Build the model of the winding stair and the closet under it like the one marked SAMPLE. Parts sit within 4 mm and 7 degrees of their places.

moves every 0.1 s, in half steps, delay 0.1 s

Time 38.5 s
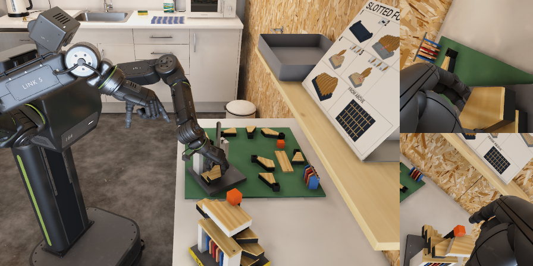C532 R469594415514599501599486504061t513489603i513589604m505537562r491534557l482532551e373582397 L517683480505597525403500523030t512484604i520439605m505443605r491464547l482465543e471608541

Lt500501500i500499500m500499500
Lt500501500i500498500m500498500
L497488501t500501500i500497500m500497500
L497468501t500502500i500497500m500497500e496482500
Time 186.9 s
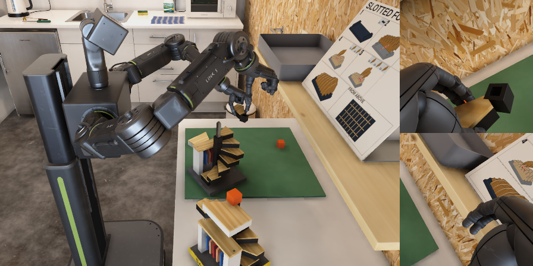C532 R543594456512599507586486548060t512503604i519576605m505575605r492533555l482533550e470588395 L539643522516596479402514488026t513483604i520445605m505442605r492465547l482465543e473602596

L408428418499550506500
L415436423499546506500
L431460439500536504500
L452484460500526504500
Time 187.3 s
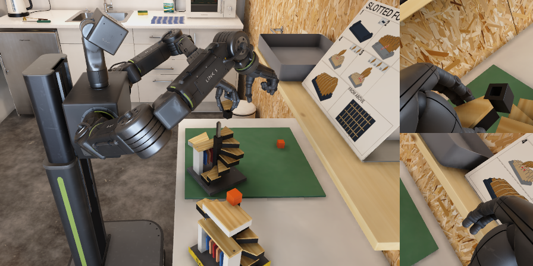C532 R543594456512599507586486548060t512503604i519576605m505575605r492533555l482533550e470588395 L524632508507597476402511515026t513483604i520445605m505442605r492465547l482465543e472596594

L473498478
hold
L495500497
hold
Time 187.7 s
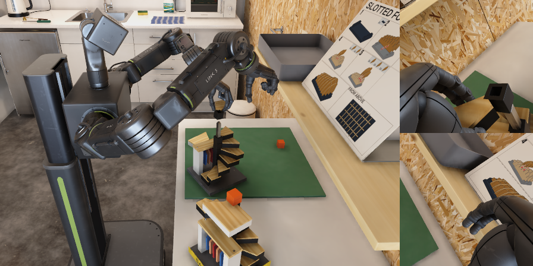C532 R543594455512599507586486548060t512503604i519576605m505575605r492533555l482533550e470588395 L519630503503597475404509526026t513483604i520445605m505442605r492465547l482465543e473595593

hold
hold
hold
hold
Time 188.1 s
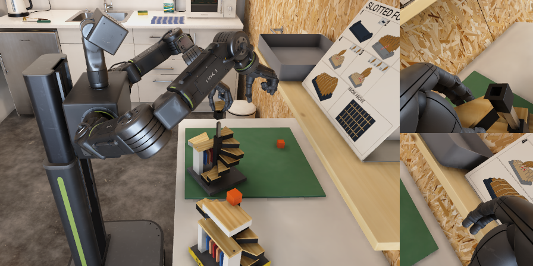C532 R543594455512599507586486548060t512503604i519576605m505575605r492533555l482533550e470588395 L519630503502597475404509527026t513483604i520445605m505442605r492465547l482465543e473595593

hold
L499500502
hold
hold
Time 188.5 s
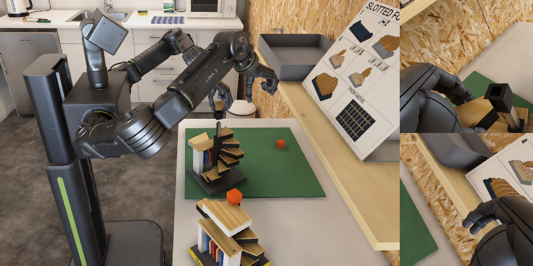C532 R543594455512599507586486548060t512503604i519576605m505575605r492533555l482533550e470588395 L519630503502597475404509527026t513483604i520445605m505442605r492465547l482465543e473595593

hold
hold
Lt500479495m500510497r499499500
hold
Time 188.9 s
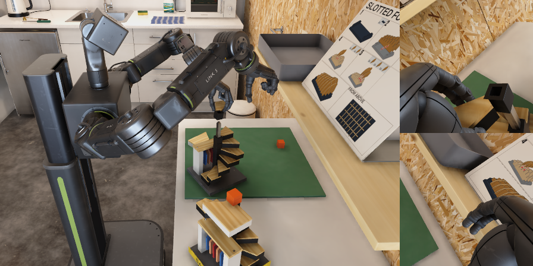C532 R543594455512599507586486548060t512503604i519576605m505575605r492533555l482533550e470588395 L519630503502597475404509526026t513483604i520445605m505442605r492465547l482465543e473596593

hold
L497504496498500490500
L498512495498498481500
L496518494498498481500
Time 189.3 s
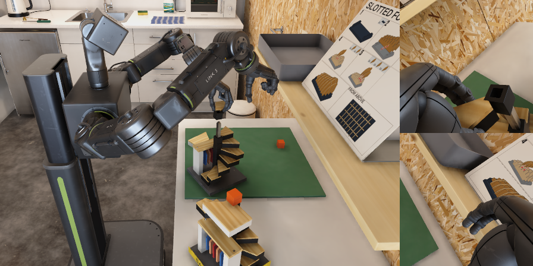C532 R543594455512599507586486548060t512503604i519576605m505575605r492533555l482533550e470588395 L519630503503597475404510526026t511483604i520446605m506442605r491464547l482465543e473596593

L497520496500498487500t503479494e503504499
L496522498e503504499
L497522501
L497516501
